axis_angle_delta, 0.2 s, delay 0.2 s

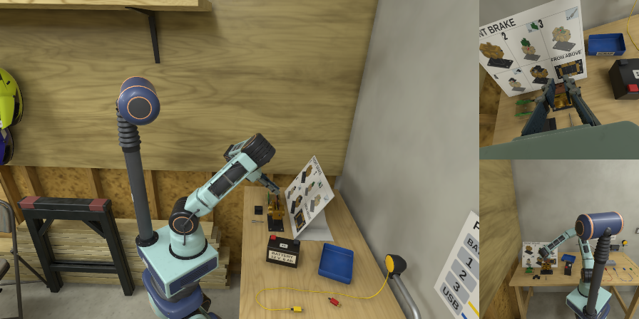R 526 7 1065, 55 -51 -66, -68 -74 0, 21. Camera -343 -733 1781, 58 68 -44, 76 -64 2

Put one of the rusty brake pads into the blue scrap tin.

position: -3.3 -7.8 1.0; rotation: 0.56 0.65 -0.52 4.5; gripper: 0.0
